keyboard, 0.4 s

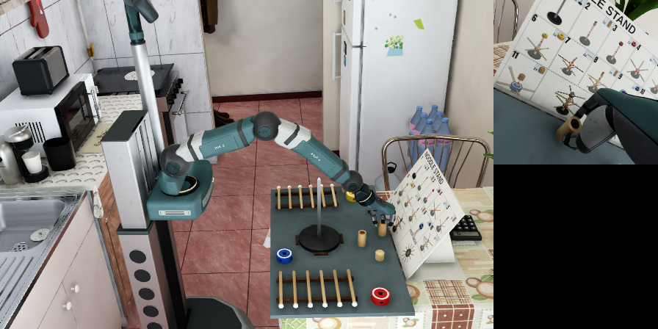R 409 1132 1473, 4 99 13, 96 0 -26, 12, tips 15 27 124, 15 65 125, 6 44 68. Base. Camera 1192, -4 50 87, 100 8 0

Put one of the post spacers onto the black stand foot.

> a1 r2 w1 x12 middle 0 0 -3
